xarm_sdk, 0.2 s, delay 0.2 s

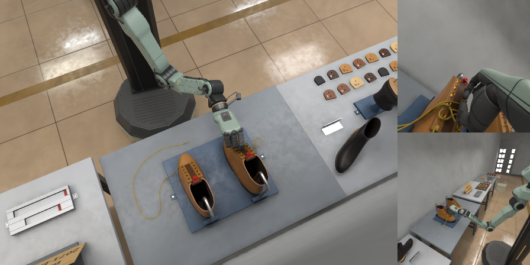R 733 323 140, 71 4 -71, 70 7 71, 1, tips 23 41 129, 25 69 130, 8 54 76, -14 52 67. Camera 1082 100 1236, -38 8 -92, 23 97 -2
arm.set_servo_cartesian([732.6, 322.6, 140.0, 135.1, 1.4, 94.4])
arm.set_gripper_position(9)
arm.move_thumb(22.8, 41.2, 128.7)
arm.move_index(25.3, 69.4, 129.9)
arm.move_middle(8.4, 53.7, 75.8)
arm.move_ring(-14.2, 52.1, 66.9)

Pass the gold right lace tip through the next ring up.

arm.set_servo_cartesian([719.9, 317.4, 152.3, 135.5, -2.2, 97.9])
arm.set_gripper_position(7)
arm.move_thumb(22.8, 41.7, 128.8)
arm.move_index(24.3, 70.4, 129.9)
arm.move_middle(8.4, 52.7, 82.8)
arm.move_ring(-13.2, 49.1, 73.9)
